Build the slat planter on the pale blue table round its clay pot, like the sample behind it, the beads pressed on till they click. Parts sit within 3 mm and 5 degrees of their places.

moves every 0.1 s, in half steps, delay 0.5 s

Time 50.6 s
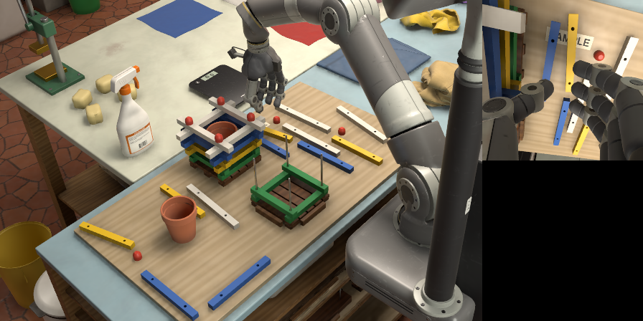C539 R490776651501600499560500580023t500476676i530522678m500522678r470521678e538670573

hold
hold
R500518500e506508506
R500534500
R500538500
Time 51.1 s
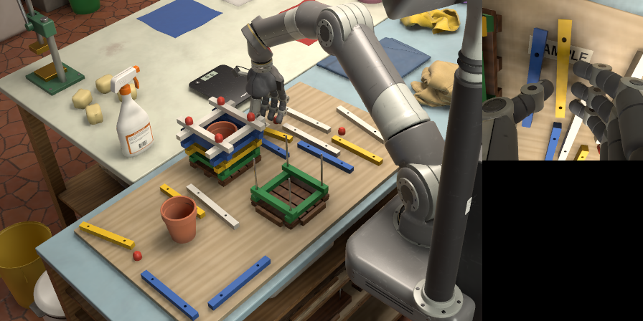C539 R491789653500600500558500581023t500476676i530522678m500522678r470521678e537677577

R498530500
R500518498
R500506500
hold
Rr500502501
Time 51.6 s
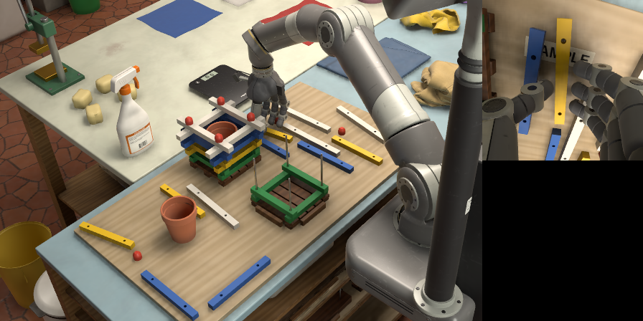C539 R491794653500600500558500581023t500476676i530522678m500522678r470521678e538679579

Rt500504500i500496500m500496500r500497501
Rt500505500i500495500m500495500r500496500
Rt500505500i500495500r500495500
Rt500502500i500495500m500495500r500495500
R500502500t500504498i500498499m500498499r500498499
Rt500514494i500494497m500494497r500494497
